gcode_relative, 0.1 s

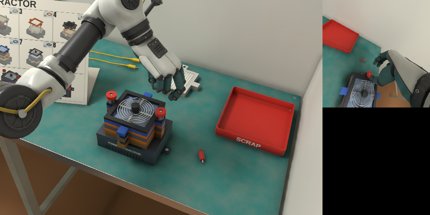R 463 -524 205, 4 -2 -100, -20 -98 2, 36, tips 15 21 124, 24 72 125, 6 72 125, -10 40 66, -22 39 59. Base. Camera -125 -735 733, 68 25 -69, 39 -92 6

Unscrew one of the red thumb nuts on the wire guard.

G91 G1 X-1.7 Y0.3 Z0.4 A0.3 B0.4 C-0.7 S36.0
